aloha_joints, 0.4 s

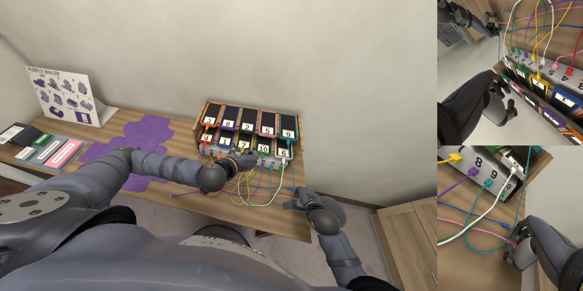R joints -25 28 -8 122 -1 -55 34, 374 -275 13, 7 -2 -100, 99 -11 7, 2, tips 18 34 106, 18 57 108, 7 44 64, -10 42 57, -21 41 52. L joints 43 30 -82 134 -8 -76 -36, 440 3 226, 95 12 -27, 0 91 42, 5, tips 17 -32 107, 18 -62 108, 6 -43 75, -10 -40 66, -22 -39 59. Torso joints 790. Base. Head 14 55. Camera 120 17 690, 56 14 -82, 24 -97 0
[0.745, 0.520, -1.435, 2.331, -0.134, -1.320, -0.631, 0.06, 0.017, -0.032, 0.107, 0.018, -0.062, 0.108, 0.006, -0.043, 0.075, -0.010, -0.040, 0.066, -0.022, -0.039, 0.059, -0.442, 0.496, -0.144, 2.124, -0.013, -0.957, 0.597, 0.02, 0.018, 0.034, 0.106, 0.018, 0.057, 0.108, 0.007, 0.044, 0.064, -0.010, 0.042, 0.057, -0.021, 0.041, 0.052, 0.790, 0.000, 0.000, 0.000, 0.241, 0.960]

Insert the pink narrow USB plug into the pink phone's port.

[0.744, 0.520, -1.435, 2.331, -0.134, -1.320, -0.631, 0.06, 0.017, -0.032, 0.107, 0.018, -0.062, 0.108, 0.006, -0.043, 0.075, -0.010, -0.040, 0.066, -0.021, -0.039, 0.060, -0.448, 0.512, -0.130, 2.136, 0.007, -0.961, 0.595, 0.00, 0.018, 0.036, 0.105, 0.019, 0.052, 0.106, 0.007, 0.044, 0.065, -0.011, 0.043, 0.057, -0.021, 0.041, 0.052, 0.790, 0.000, 0.000, -0.001, 0.243, 0.959]
